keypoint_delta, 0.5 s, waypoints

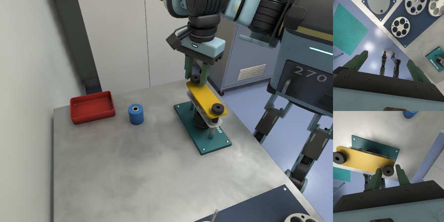R 85 356 488, 0 100 0, -76 0 65, 39. L 366 274 159, 0 100 0, -78 0 63, 110. Base. Camera 491, 0 71 71, 100 -1 0

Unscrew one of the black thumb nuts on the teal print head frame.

R500500500437501483563501519 L500500500 B500500500
